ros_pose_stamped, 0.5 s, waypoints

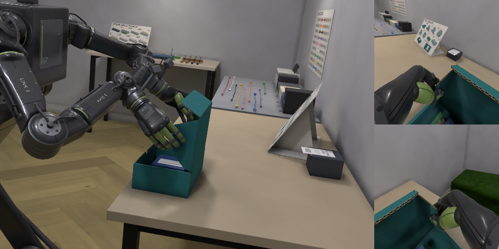R 533 -126 933, 64 30 -70, 42 -91 -1, 2, tips 18 37 124, 24 57 127, 4 51 125, -12 49 120, -28 50 110. L 549 126 937, 60 -37 -71, -53 -85 0, 2, tips 21 -40 123, 23 -60 127, 4 -54 125, -12 -50 120, -27 -51 109. Base. Camera 659 -1290 1293, -9 96 -26, 99 12 11
right_pose: {position: {x: 0.5334, y: -0.1258, z: 0.9326}, orientation: {x: -0.902, y: -0.197, z: -0.375, w: 0.087}}
right_gripper: {position: 0.0019}
right_thumb: {thumb_x: 0.0183, thumb_y: 0.0372, thumb_z: 0.1241}
right_index: {index_x: 0.0239, index_y: 0.0566, index_z: 0.1269}
right_middle: {middle_x: 0.0036, middle_y: 0.0515, middle_z: 0.1254}
right_ring: {ring_x: -0.0122, ring_y: 0.0491, ring_z: 0.1203}
right_little: {little_x: -0.0276, little_y: 0.0495, little_z: 0.1096}
left_pose: {position: {x: 0.5493, y: 0.1259, z: 0.9368}, orientation: {x: 0.889, y: -0.252, z: 0.366, w: 0.106}}
left_gripper: {position: 0.0019}
left_thumb: {thumb_x: 0.0214, thumb_y: -0.0400, thumb_z: 0.1232}
left_index: {index_x: 0.0229, index_y: -0.0601, index_z: 0.1270}
left_middle: {middle_x: 0.0039, middle_y: -0.0535, middle_z: 0.1247}
left_ring: {ring_x: -0.0117, ring_y: -0.0495, ring_z: 0.1200}
left_little: {little_x: -0.0269, little_y: -0.0506, little_z: 0.1093}
base: {forward: 0.0000, left: 0.0000, turn_left: 0.000}

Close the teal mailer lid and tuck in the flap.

right_pose: {position: {x: 0.5207, y: -0.1891, z: 0.9308}, orientation: {x: -0.858, y: -0.341, z: -0.353, w: 0.150}}
right_gripper: {position: 0.0510}
right_thumb: {thumb_x: 0.0158, thumb_y: 0.0140, thumb_z: 0.1247}
right_index: {index_x: 0.0221, index_y: 0.0801, index_z: 0.1250}
right_middle: {middle_x: 0.0036, middle_y: 0.0800, middle_z: 0.1245}
right_ring: {ring_x: -0.0122, ring_y: 0.0786, ring_z: 0.1213}
right_little: {little_x: -0.0285, little_y: 0.0807, little_z: 0.1095}
left_pose: {position: {x: 0.5448, y: 0.1907, z: 0.9369}, orientation: {x: 0.836, y: -0.396, z: 0.343, w: 0.163}}
left_gripper: {position: 0.0508}
left_thumb: {thumb_x: 0.0156, thumb_y: -0.0146, thumb_z: 0.1246}
left_index: {index_x: 0.0220, index_y: -0.0810, index_z: 0.1251}
left_middle: {middle_x: 0.0039, middle_y: -0.0805, middle_z: 0.1250}
left_ring: {ring_x: -0.0128, ring_y: -0.0786, ring_z: 0.1212}
left_little: {little_x: -0.0279, little_y: -0.0809, little_z: 0.1093}
base: {forward: 0.0000, left: -0.0002, turn_left: 0.000}
